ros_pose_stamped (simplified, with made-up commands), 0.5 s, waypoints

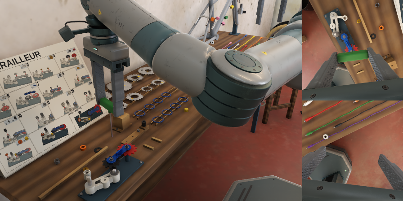R 326 -500 1009, 0 0 -100, -56 -83 0, 128. L 444 604 979, 0 -1 -100, 96 -29 1, 71. Base. Camera 3 1075 1323, 49 -74 -46, -83 -56 0
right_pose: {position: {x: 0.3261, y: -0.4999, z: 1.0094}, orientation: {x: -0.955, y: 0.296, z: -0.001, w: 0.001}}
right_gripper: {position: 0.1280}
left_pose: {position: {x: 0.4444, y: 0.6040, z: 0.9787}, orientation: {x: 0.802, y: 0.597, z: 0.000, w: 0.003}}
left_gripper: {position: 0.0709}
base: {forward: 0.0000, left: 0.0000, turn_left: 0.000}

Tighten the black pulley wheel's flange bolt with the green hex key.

right_pose: {position: {x: 0.3263, y: -0.4999, z: 1.0092}, orientation: {x: -0.955, y: 0.296, z: -0.001, w: 0.001}}
left_pose: {position: {x: 0.4239, y: 0.6352, z: 0.9626}, orientation: {x: 0.738, y: 0.675, z: 0.000, w: -0.002}}
left_gripper: {position: 0.0609}
base: {forward: 0.0000, left: 0.0001, turn_left: 0.000}
